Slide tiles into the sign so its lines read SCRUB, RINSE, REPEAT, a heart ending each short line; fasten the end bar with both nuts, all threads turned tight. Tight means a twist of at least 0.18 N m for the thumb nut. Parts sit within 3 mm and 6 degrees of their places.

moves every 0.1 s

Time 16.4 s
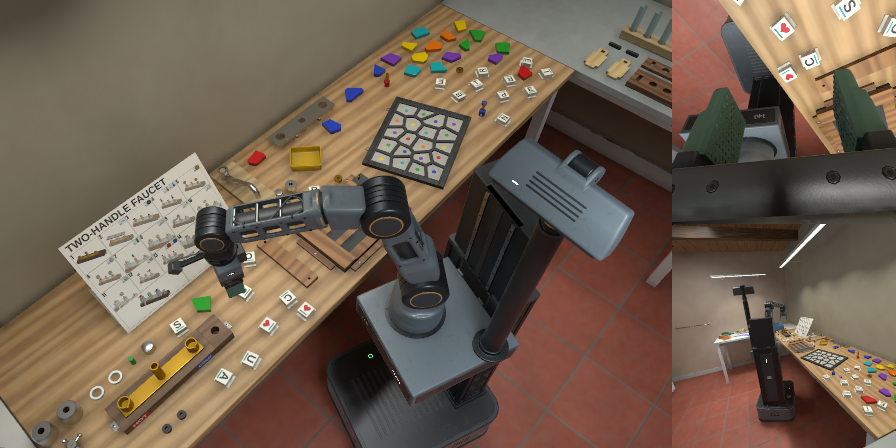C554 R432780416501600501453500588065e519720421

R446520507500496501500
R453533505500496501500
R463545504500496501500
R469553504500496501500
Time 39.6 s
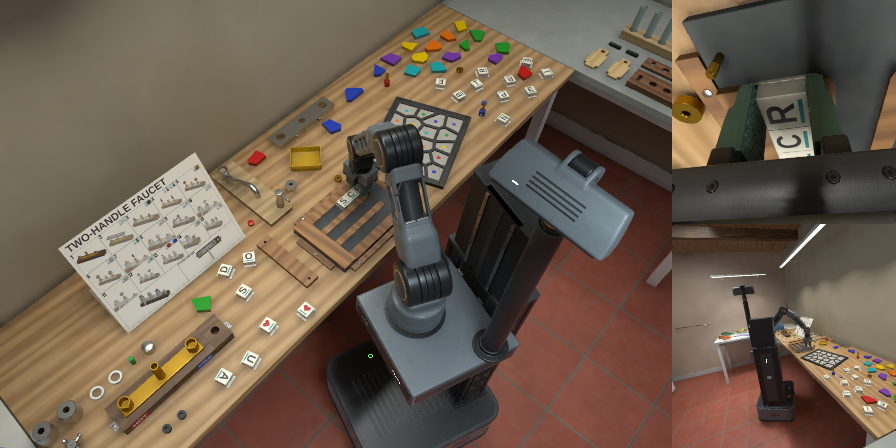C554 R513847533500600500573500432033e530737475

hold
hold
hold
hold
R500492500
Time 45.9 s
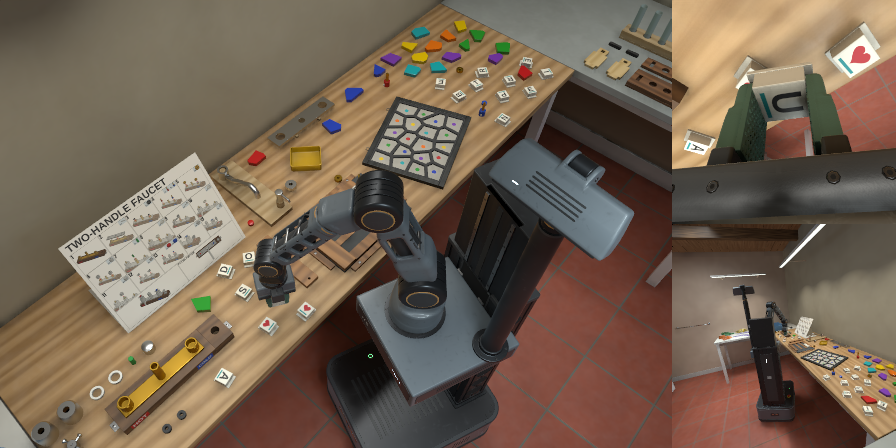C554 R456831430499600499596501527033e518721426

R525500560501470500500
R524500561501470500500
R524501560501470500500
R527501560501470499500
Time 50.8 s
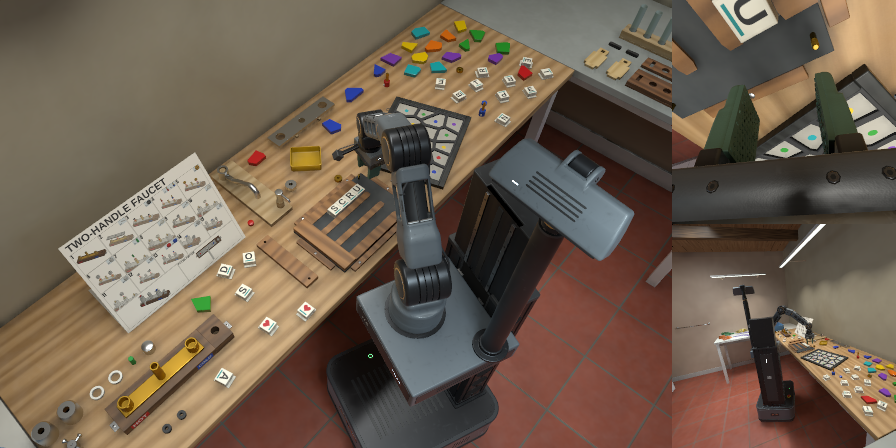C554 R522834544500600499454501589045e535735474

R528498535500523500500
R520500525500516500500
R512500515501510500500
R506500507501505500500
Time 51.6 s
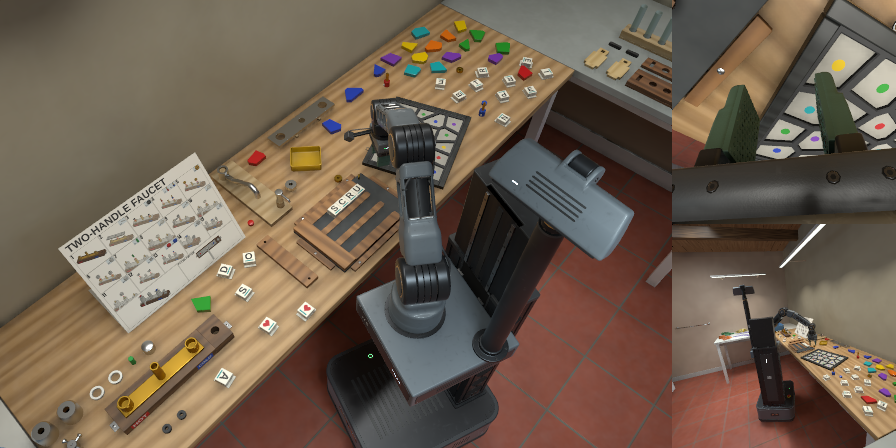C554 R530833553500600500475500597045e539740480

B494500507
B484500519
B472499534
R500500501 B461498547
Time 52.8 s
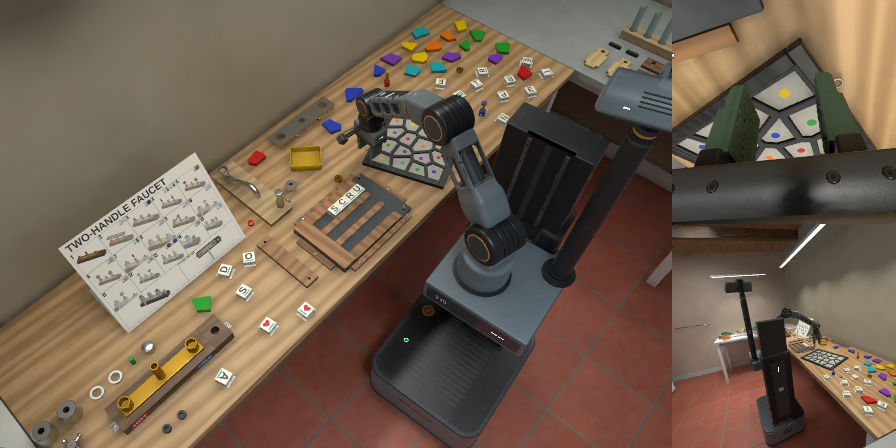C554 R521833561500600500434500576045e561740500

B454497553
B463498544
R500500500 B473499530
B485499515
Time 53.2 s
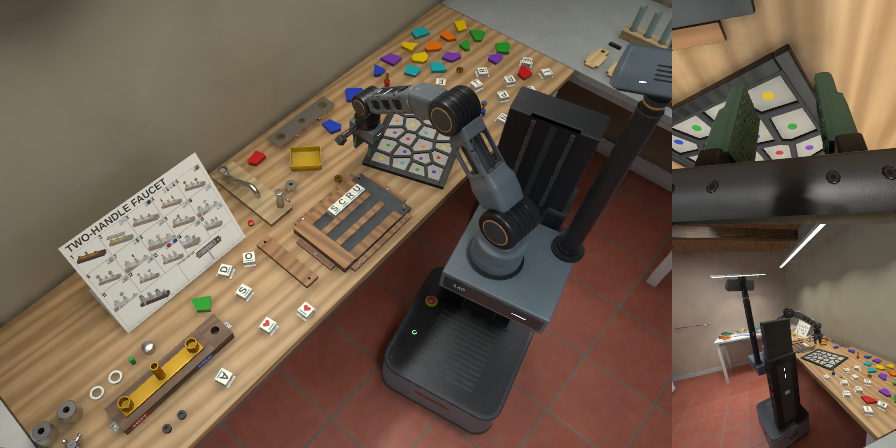C554 R518833563500600500425500566045e566740508

R501500500 B493499504
B491499492
R500500500 B482500479
B470500464
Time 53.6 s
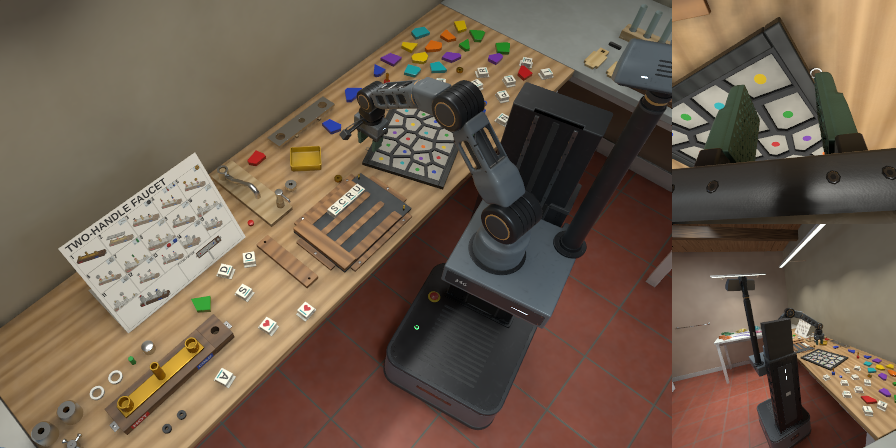C554 R524834571500600500427500568045e569740513

R501500502 B459501452
R501500501 B450502442
R502500502 B444503432
B438504426
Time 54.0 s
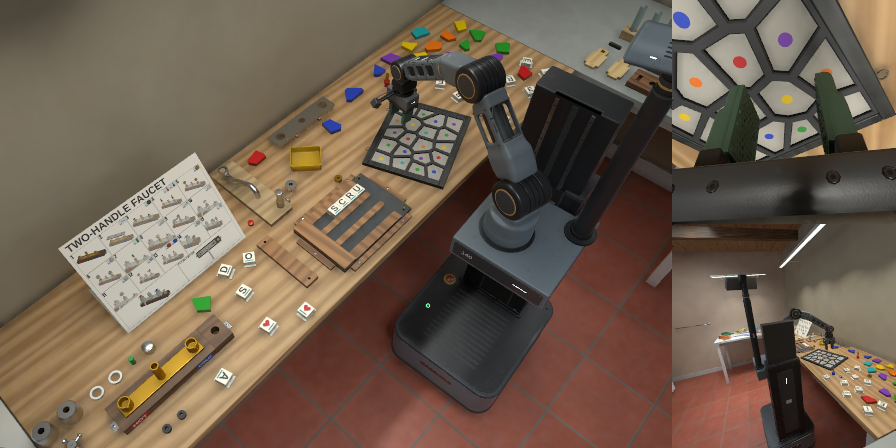C554 R552834603500600500439500579045e586740536

B433505422
B431506421
B431506422
B433505426
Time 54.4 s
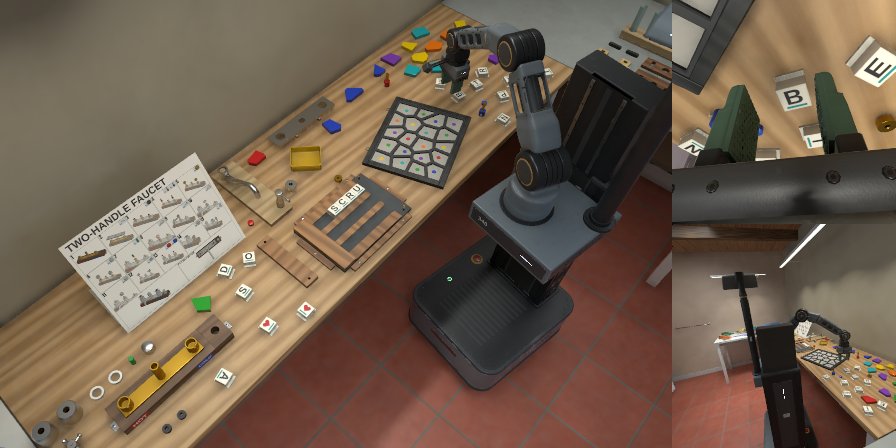C554 R599834637500600500459500591045e616741564

B437505431
B442505436
B449504444
B457503457
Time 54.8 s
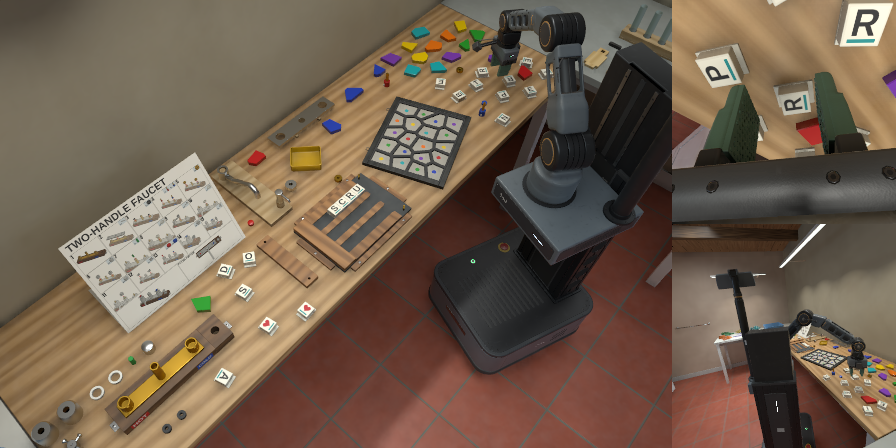C554 R642834657500600500476500597045e647741582

B467502468
B478502479
R498500499 B490501490
R497500499
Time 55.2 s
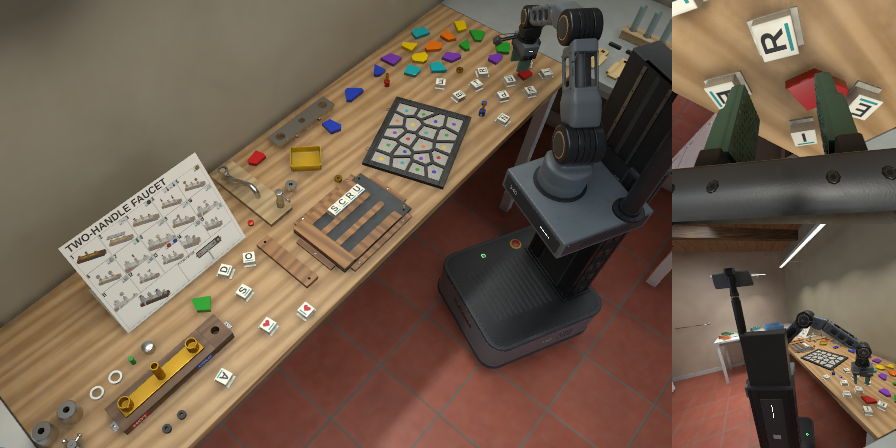C554 R656834661500600500481500598045e660741587

hold
hold
hold
R491510497500496500500 B500500500
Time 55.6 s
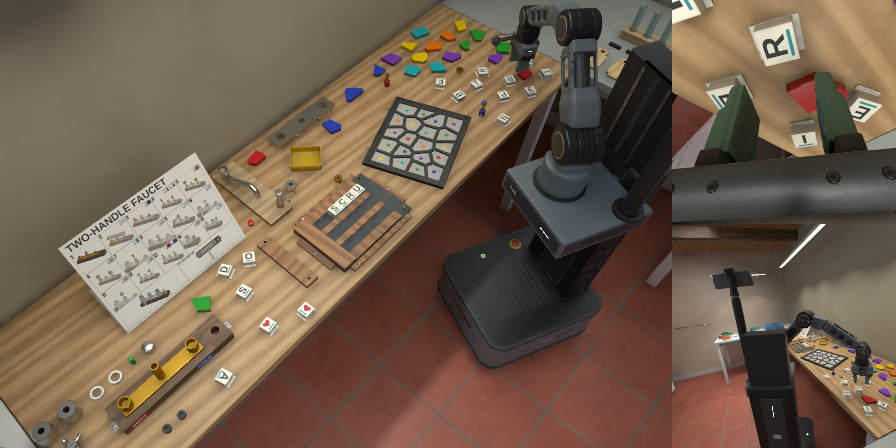C554 R655834661500600500481500598045e659740587

R484519494500492500500
R487524495500494500500
R496523498
R500523500
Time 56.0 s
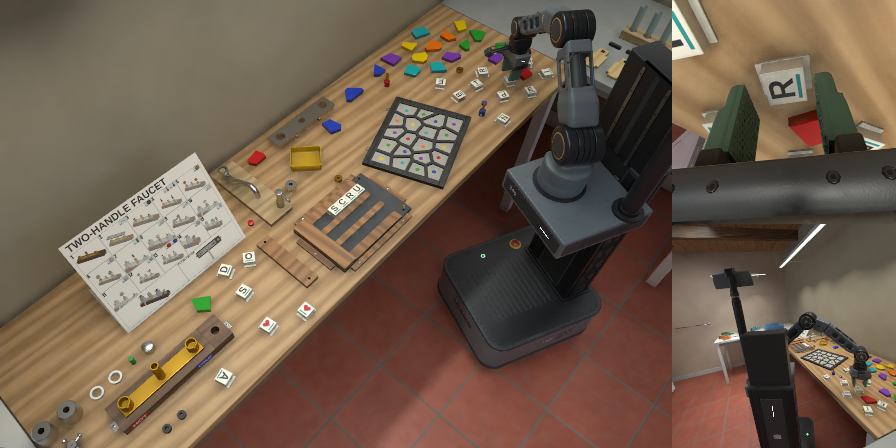C554 R651844659500600500474500596045e657743590

R500522500500500500493
R500516500
R500508500
hold
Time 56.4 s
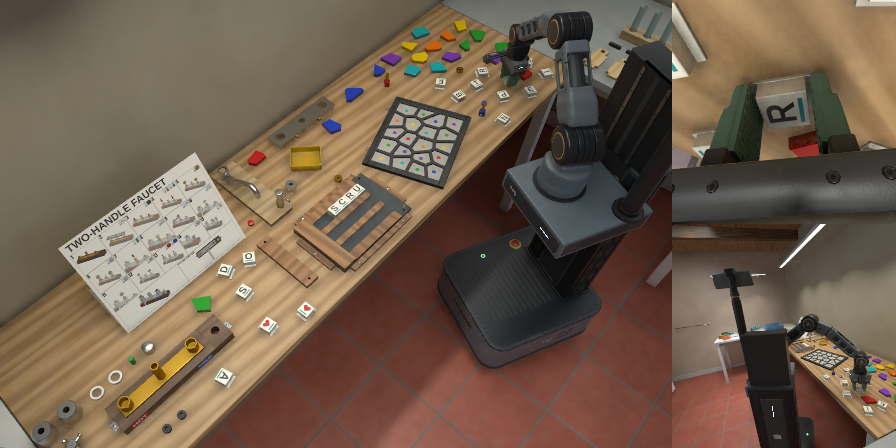C554 R651850659500600500474500596038e657747592

hold
R500500500500500500483
hold
hold
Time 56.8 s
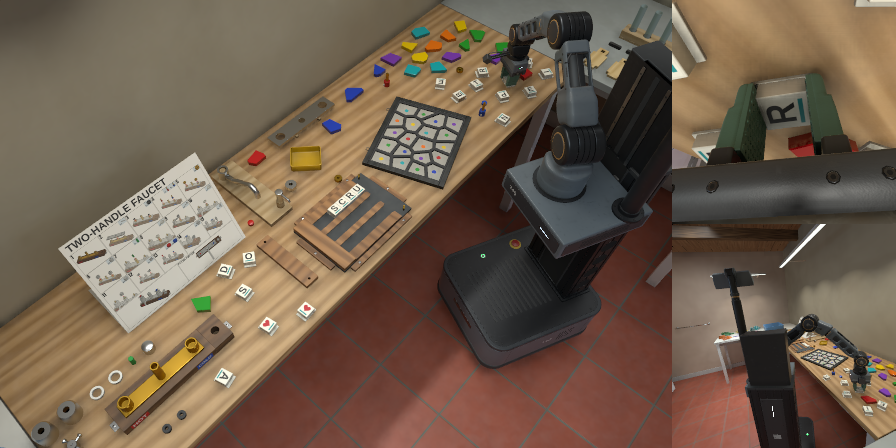C554 R650850659500600500474500596033e657747592

hold
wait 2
R500492500
R499482498500501500500
R493468491500508500500
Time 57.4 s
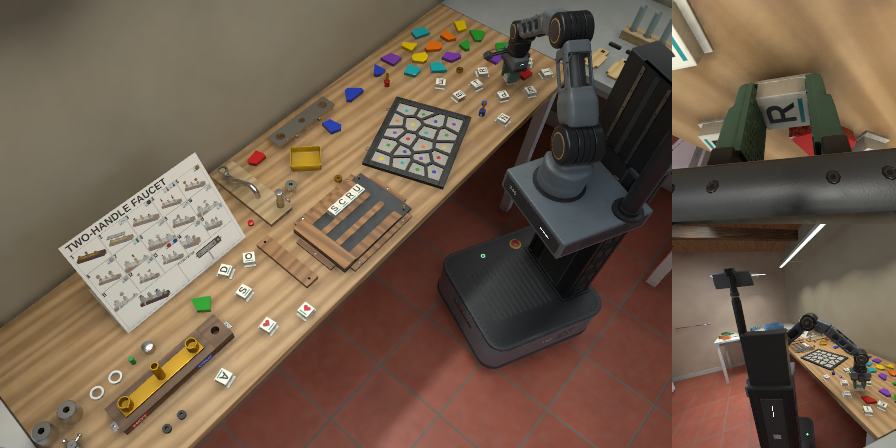C554 R650846659500600500474500597033e657745591

R485460480500517500500
R474464466500523500500
R465476454499525500500
R460488448499527500500
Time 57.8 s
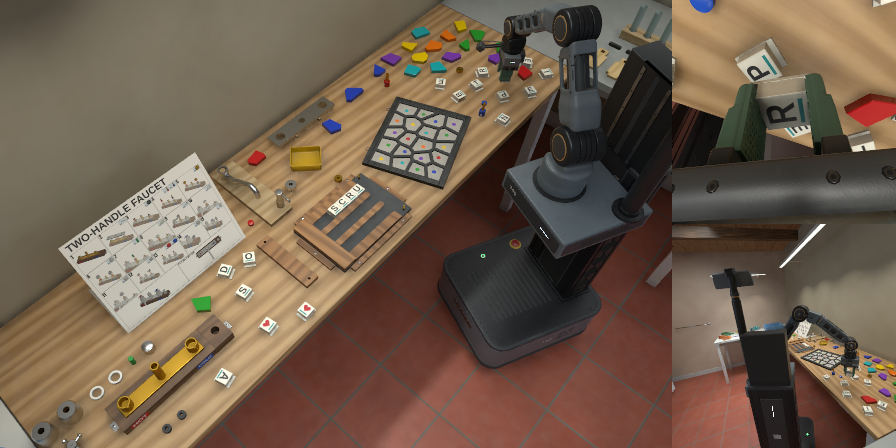C554 R638831643500600500509500600033e653733578

R458496446499527500500
R457500445499527501500
R458501445499527501500
R458501445499528500500
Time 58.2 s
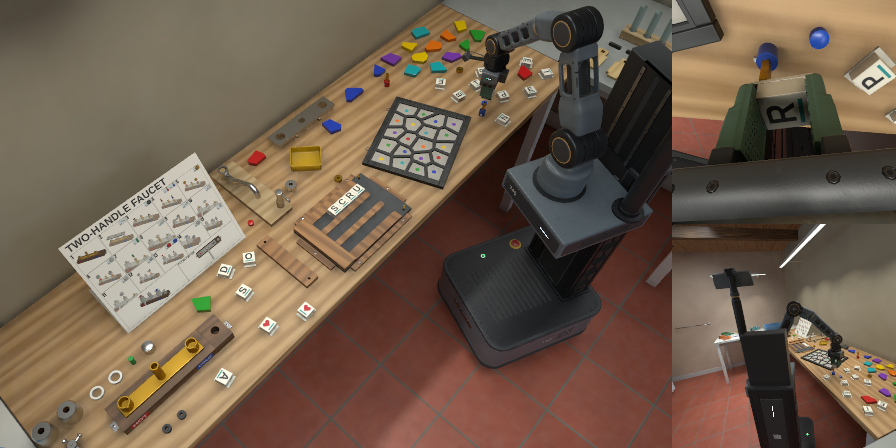C554 R620831621500600500547500588033e648725564

R458501444499528500500
R457500444499528501500
R458500445499527501500
R457500446499527500500
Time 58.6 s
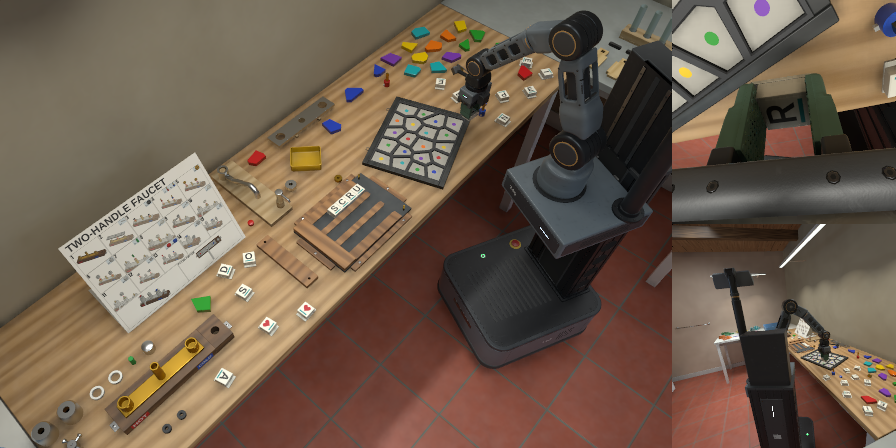C554 R602831598500600500578500563033e643722553

R457501446499527500500
R457501445499528501500
R458501445499528501500
R457500445499528500500
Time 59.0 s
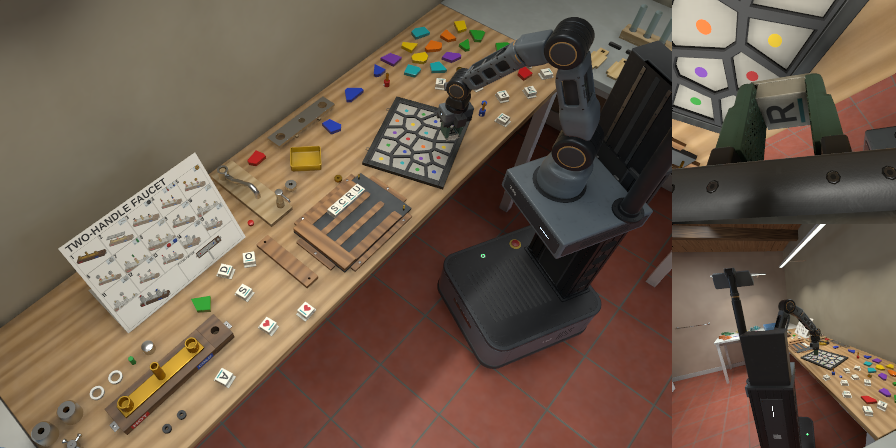C554 R586831578500600500595500532033e638722546

R457500445499527500500
R457500445499527501500
R457501445499527501500
R456501445499528500500
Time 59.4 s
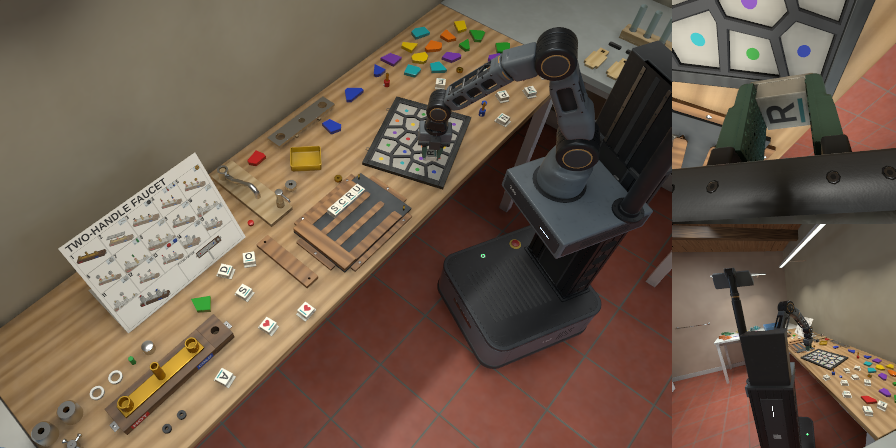C554 R565831553500600500599500488033e629724539

R456501444499528500500
R457501444499527500500
R457503446499527500500
R461511451500526500500
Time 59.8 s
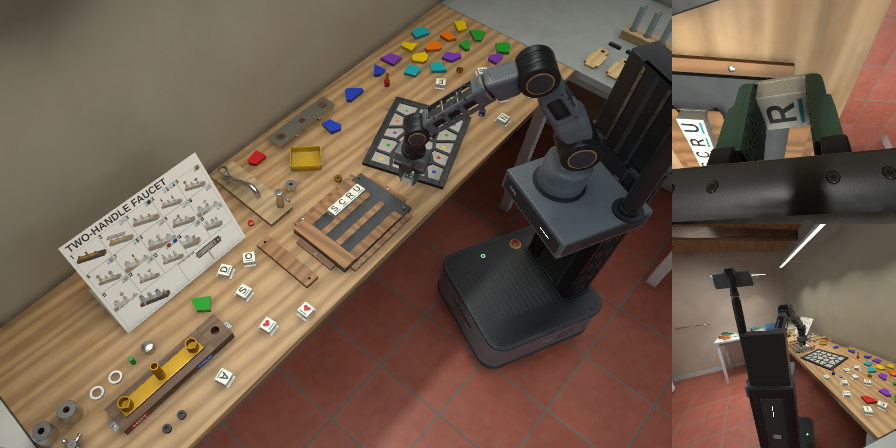C554 R547832530501600500586500450033e618730531

R467519459500523500500
R478521472499517501500
R488518485499511501500
R495511494
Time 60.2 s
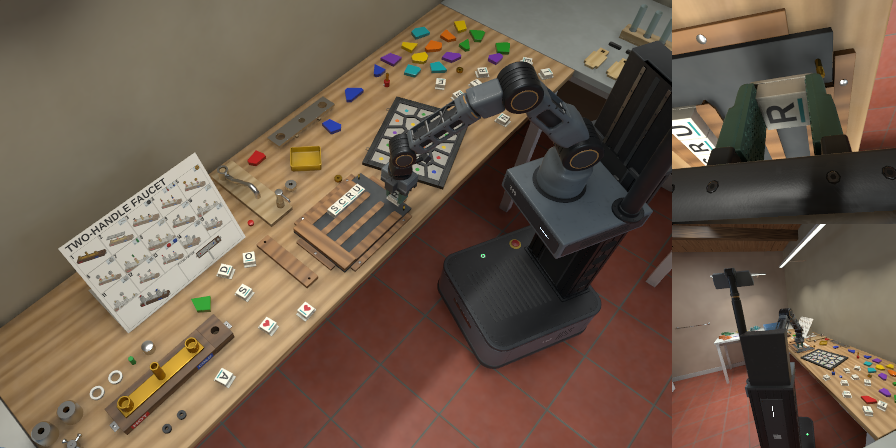C554 R539839520500600500573500432033e608738525

hold
R499501500500500500500
R500500500
R500502501
R500510504501500500500
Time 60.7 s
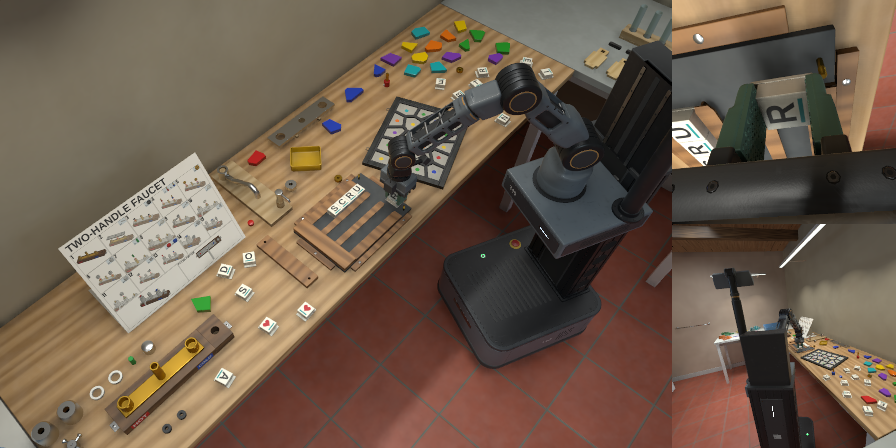C554 R539841520500600500573500432033e607739525

R500518506
R500519504
R500514501
R498507498
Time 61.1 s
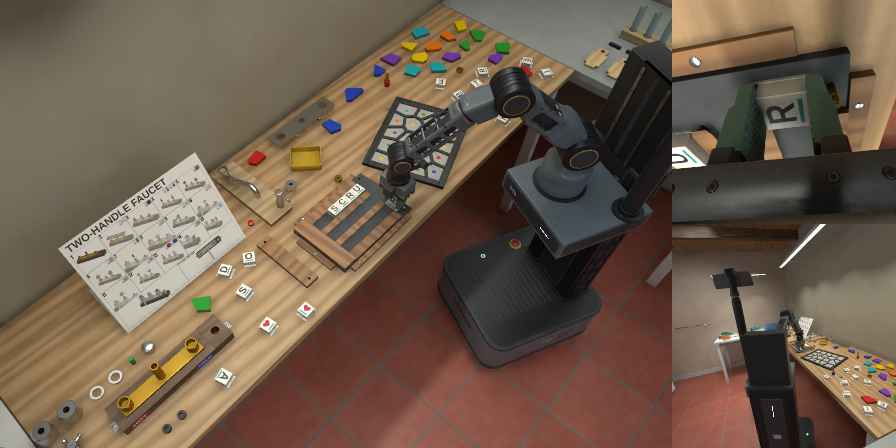C554 R539847521500600501573500432033e604742525

R495502495
R490500489
R486499484
R486499483
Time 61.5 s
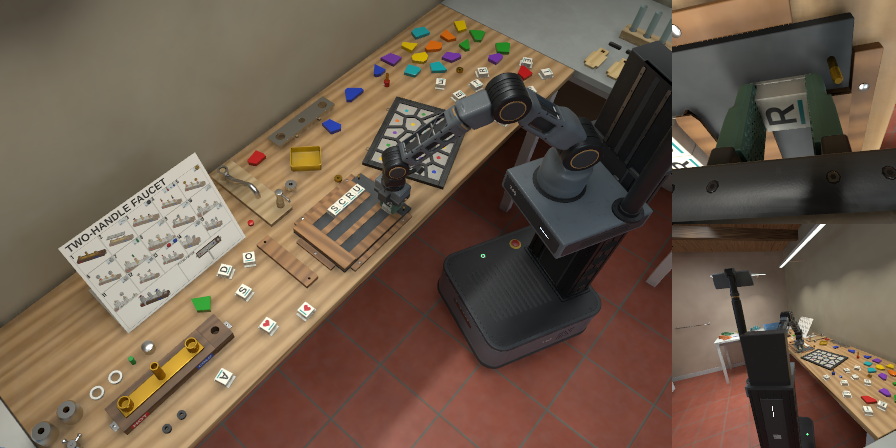C554 R534848516500600501573500432033e602745523

R487499486500500500512
R492499492
hold
hold
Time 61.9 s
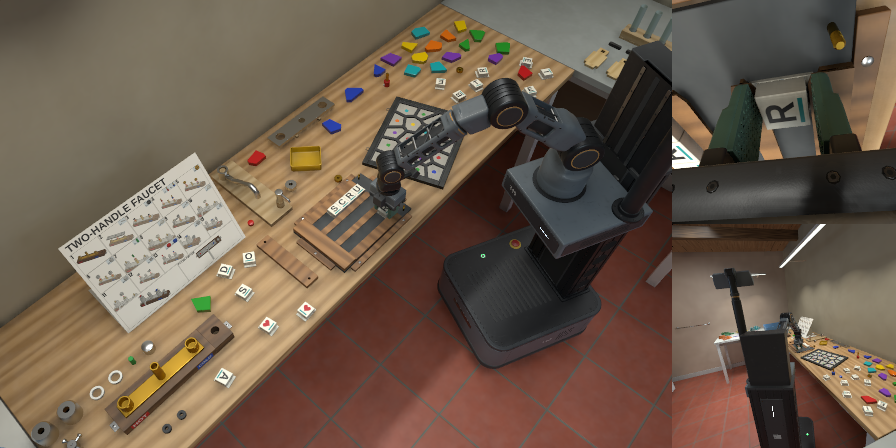C554 R532847514500600501573500432045e600748522

hold
hold
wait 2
R500492500
R501483502
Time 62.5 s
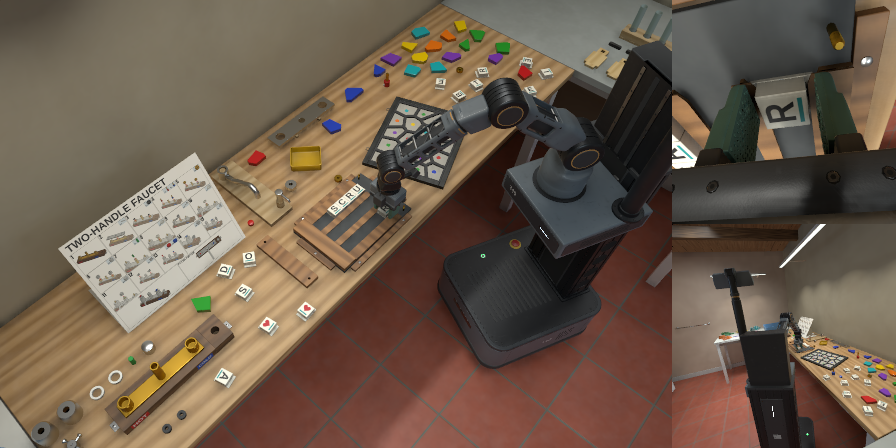C554 R532847514500600501573500432045e601747522

R509472511500498500500
R519468523500497500500
R529474536500497500500
R537487547500497500500
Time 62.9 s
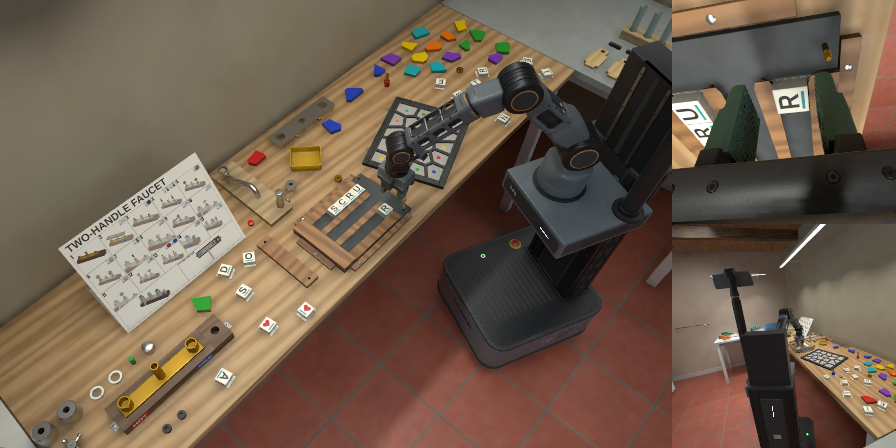C554 R537835520500600501575501434045e610737526

R541496552500496500500
R542499552500496500500
R542500552500496500500
R542501552501496499500
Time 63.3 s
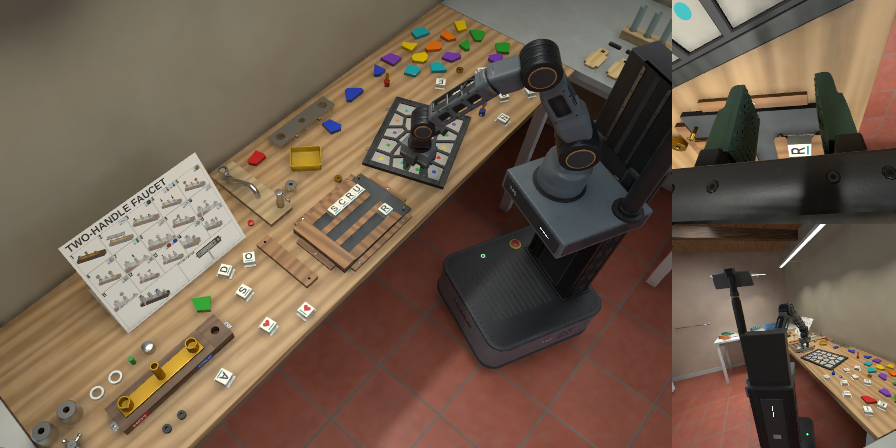C554 R557833544499600500579501439045e621728535

R543501552501496499500
R542500552501496500500
R541500552500496500500
R542501553500496499500
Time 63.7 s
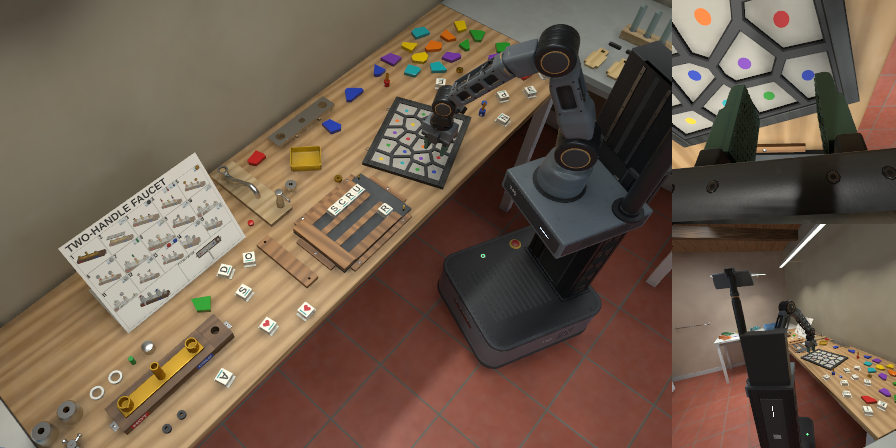C554 R575833565499600500583501444045e631723543

R542501553501496499500
R542500553501496500500
R541500553501496500500
R541500553501496499500
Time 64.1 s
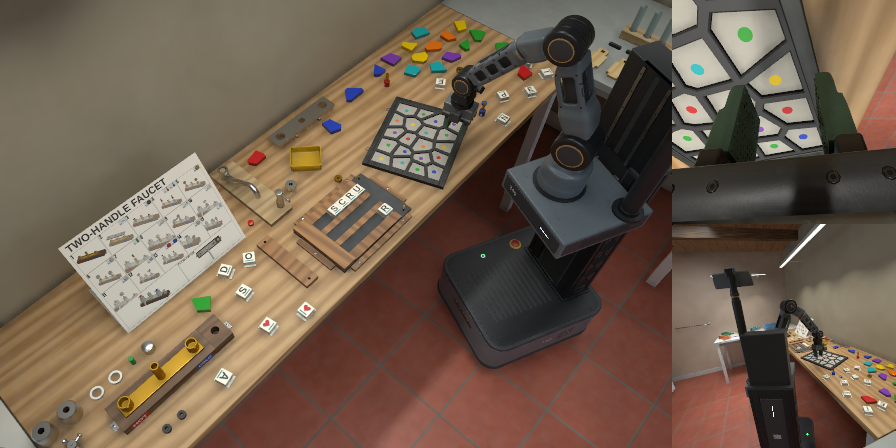C554 R593833587499600500586501448045e639722550

R541501553501496499500
R542500553501496499500
R542500553501496499500
R541500553500496500500
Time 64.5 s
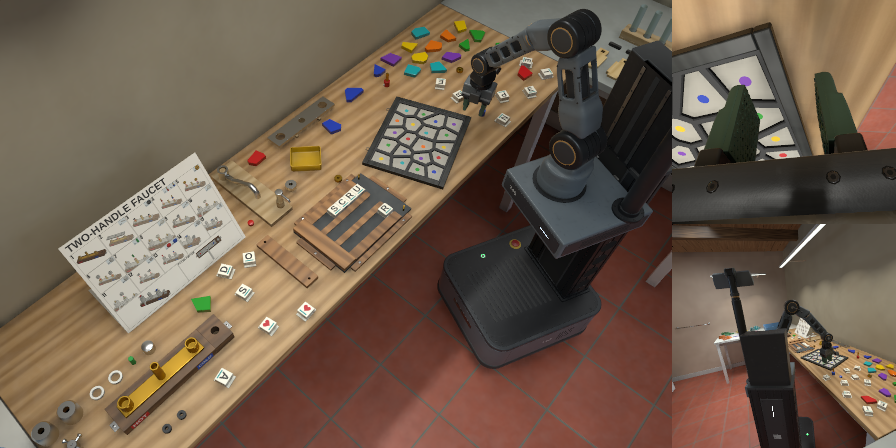C554 R611833609500600500589500453045e644723558

R541501553500496500500
R542501554501496499500
R542500554501496499500
R542500554501496499500
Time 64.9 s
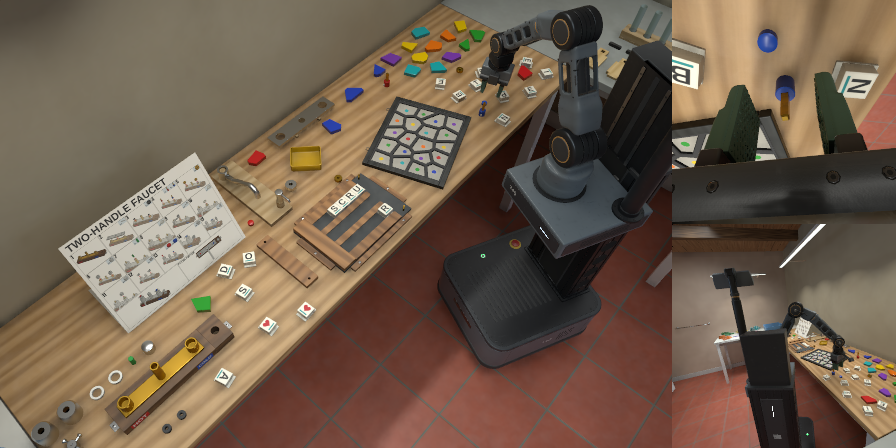C554 R627833628500600500591500458045e650728569

R542500554501496500500
R541501554501495500500
R542501554500495499500
R542501554500496499500
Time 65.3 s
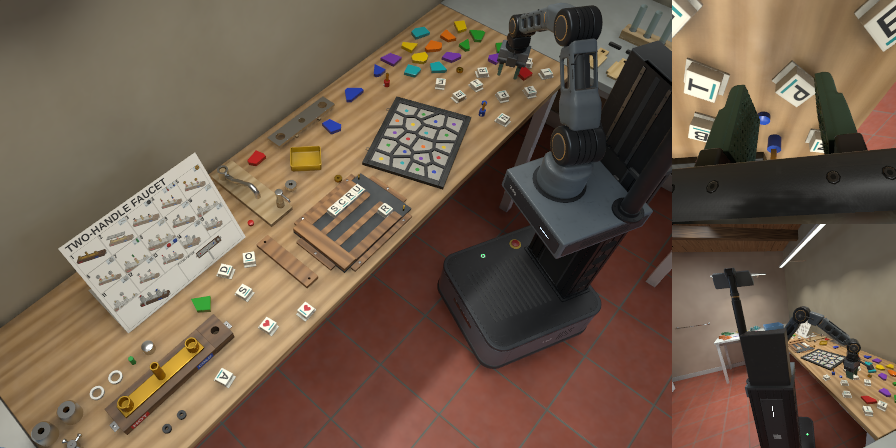C554 R647833652500600500594500465045e656736582

R542500554501496500500
R542500554501496500500
R539503551501496499500
R535506545500497499500
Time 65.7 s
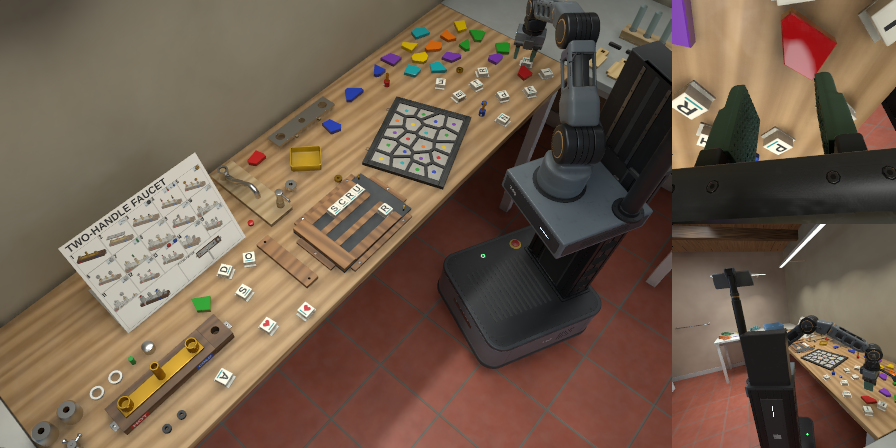C554 R665834674500600500595500470045e663750595

R524510531500498500500
R514512518501499500500
R505508508
hold
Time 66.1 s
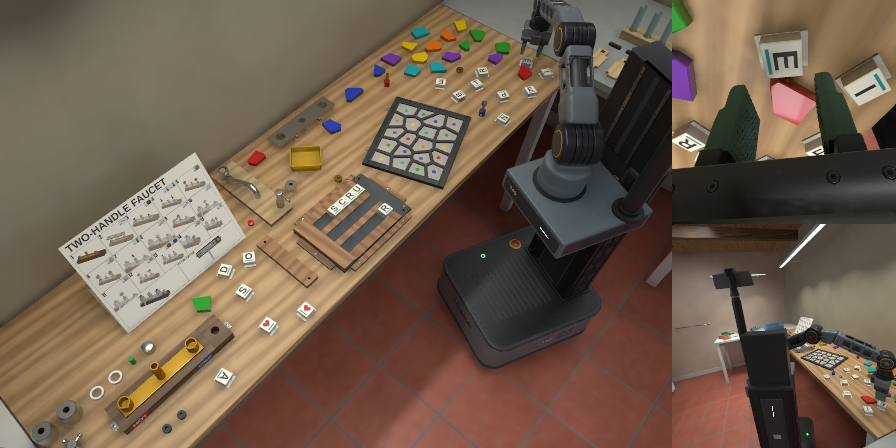C554 R672837682500600500596500472045e667762601

hold
hold
R500512501500503500500
R500523503500506500500
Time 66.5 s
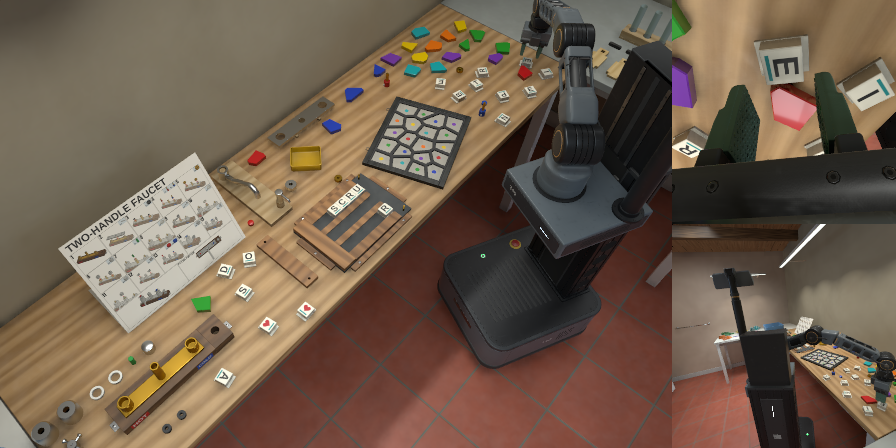C554 R672841683500600500595500469045e667762602

R500528503500505500500
R500524501500503500493
R500515500
R500508500
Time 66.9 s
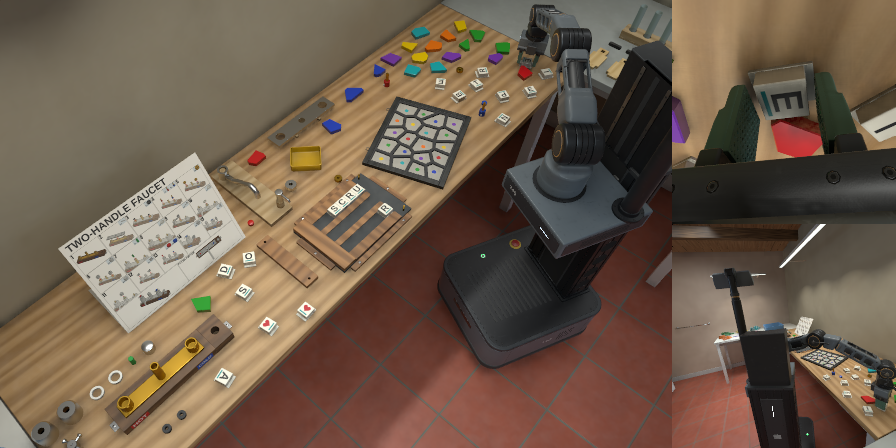C554 R672849683500600500594500465045e667768604

hold
hold
hold
R500500500500500500484
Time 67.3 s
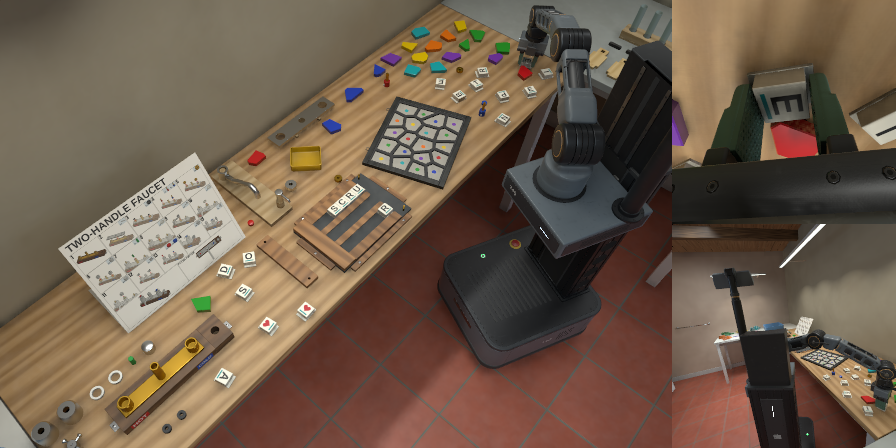C554 R672850683500600500594500465034e667768604

hold
hold
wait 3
R500492500
R499483499500499500500
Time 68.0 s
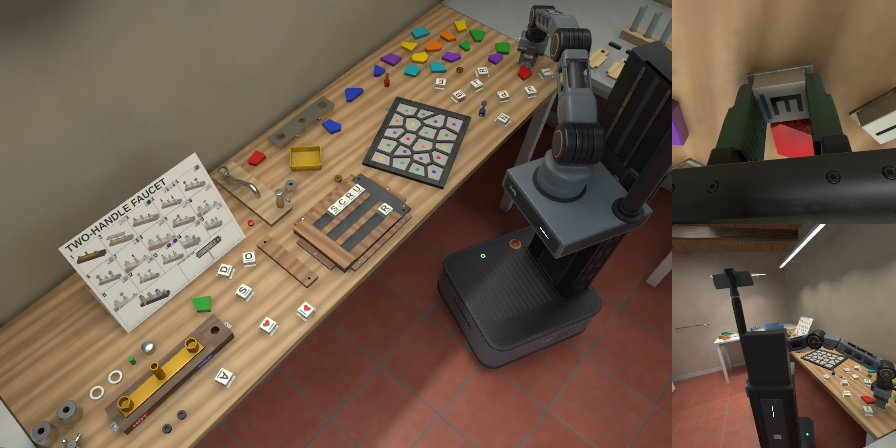C554 R672849683500600500594500465033e667768604

R494469492500493500500
R486461482500486500500
R475464469500481500500
R467474458500478500500
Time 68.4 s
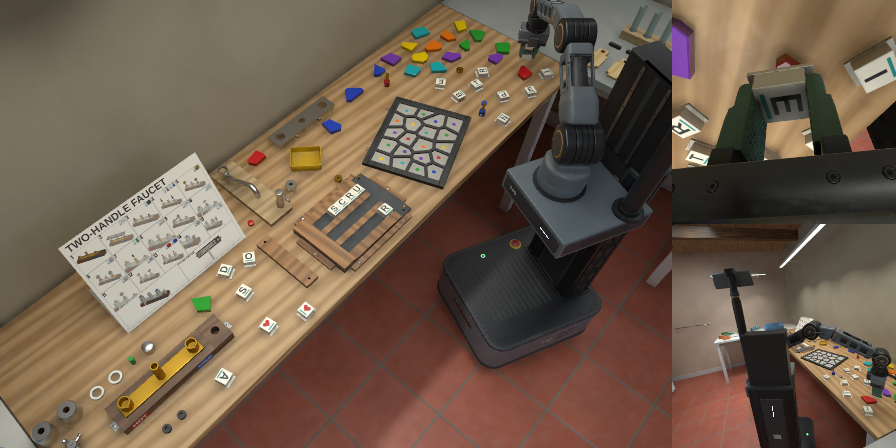C554 R666835676500600500598500482033e664753597

R462486451500477500500
R460494449499476500500
R459500448499476499500
R459501449499477500500
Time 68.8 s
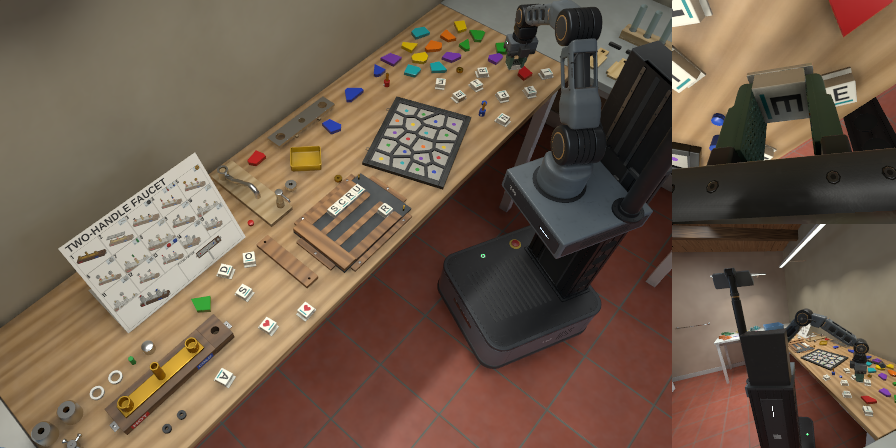C554 R649831656500600500599500517033e657737583

R459500448500477500500
R460500449500476500500
R460500449499476500500
R460500449499477500500
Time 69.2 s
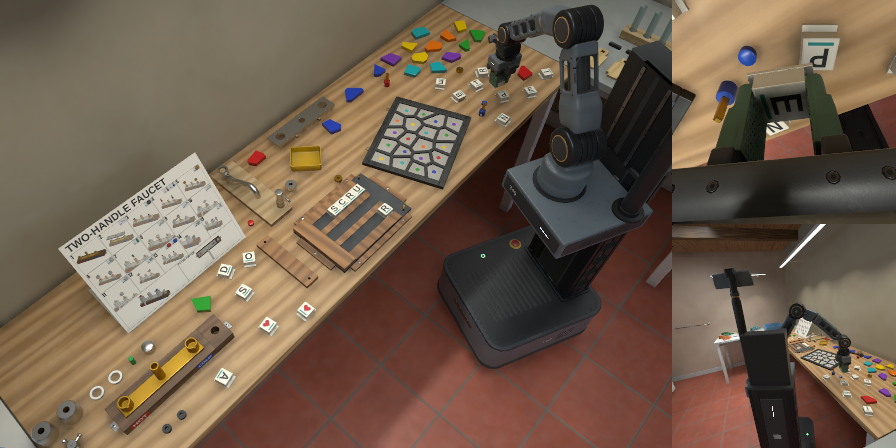C554 R632831634501600501587499549033e651728570

R460500449499477501500
R459501448500476501500
R459501449500477500500
R459500449499477500500
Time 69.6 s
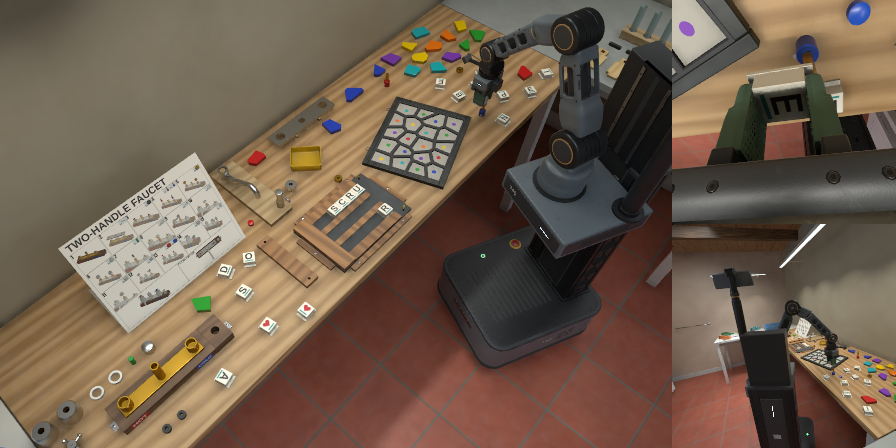C554 R614831613500600501565499576033e646723559

R459500450499476500500
R459500450499476501500
R459500449499477501500
R459500449499477500500
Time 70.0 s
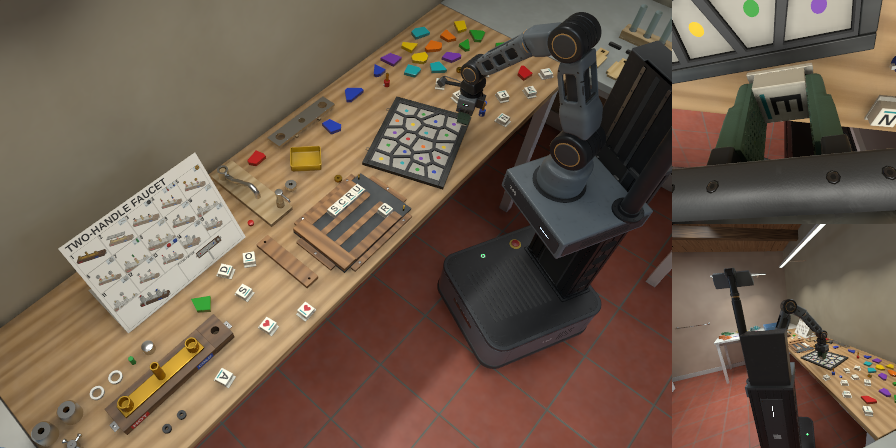C554 R597831592500600500536500593033e641721550

R459500450500476500500
R458500449500476501500
R458500449499477501500
R459500449499477500500
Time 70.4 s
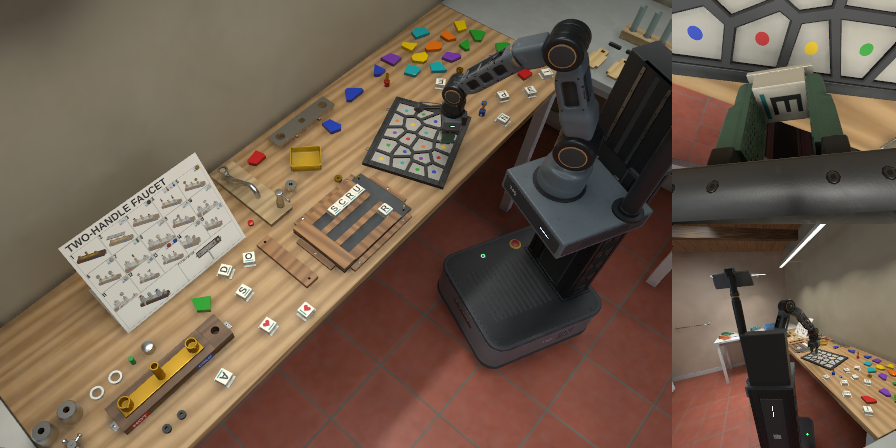C554 R580831570500600501502499600033e635722543

R458500450499476500500
R458500449499476500500
R458500449499477500500
R457500449500477501500
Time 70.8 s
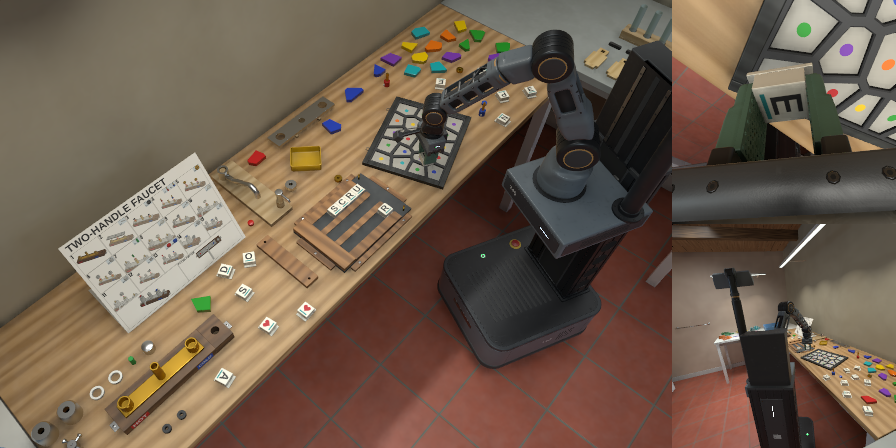C554 R562831549501600500468500595033e626725537

R457501449500476501500
R458503449499476500500
R463512454499478500500
R469520462499481501500
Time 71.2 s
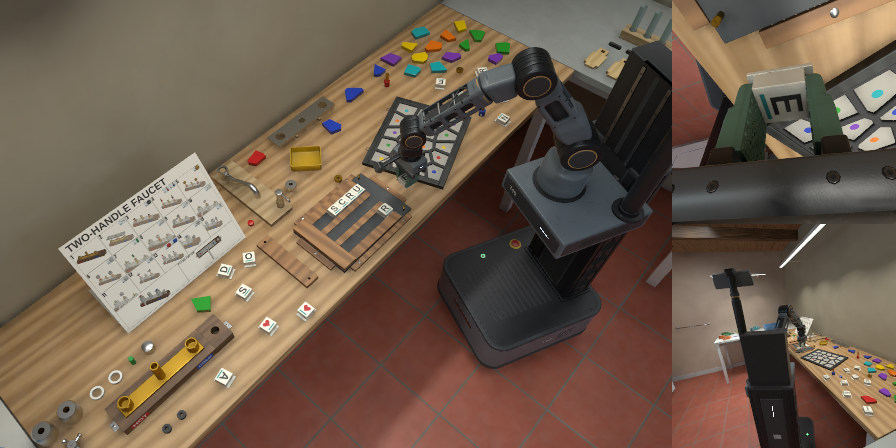C554 R545833529501600500438500578033e614733529

R478521475499486501500
R487517486500491500500
R494510495500495500500
hold
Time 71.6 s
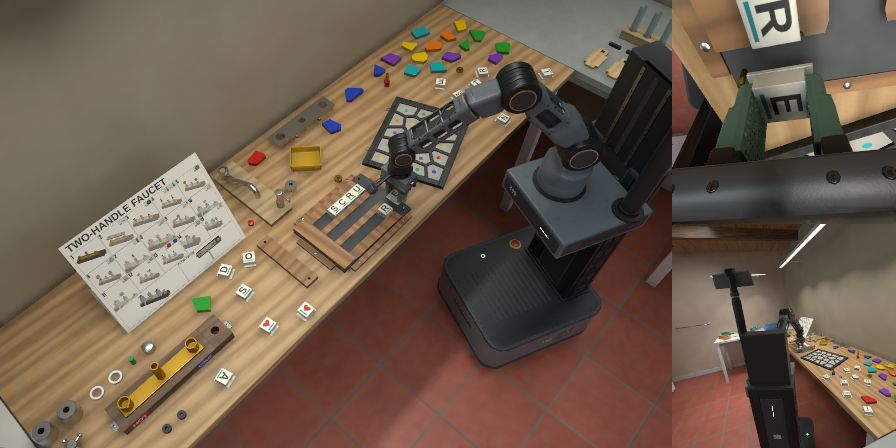C554 R540840522501600500427500568033e607739526

hold
R500500500
R500502499
R499510499
